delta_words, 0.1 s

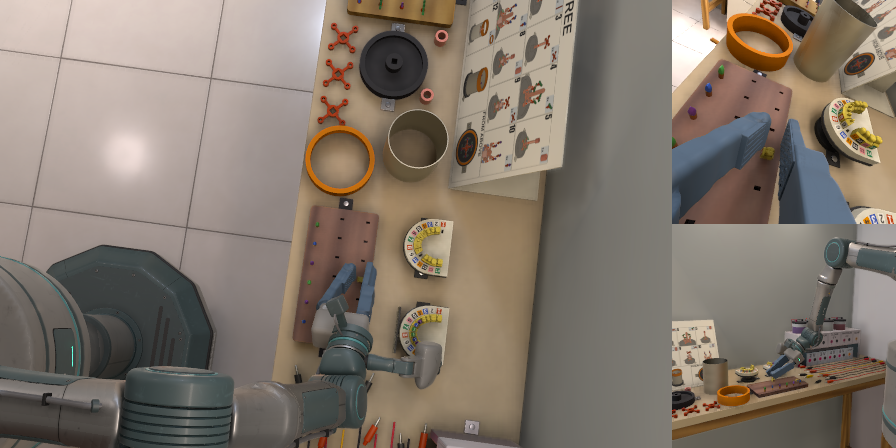R 66 1250 82, 21 59 78, 98 -16 -14, 15. Base. Camera 1301, 1 99 13, 100 -1 0

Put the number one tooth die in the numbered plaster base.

R down 2 B500500500
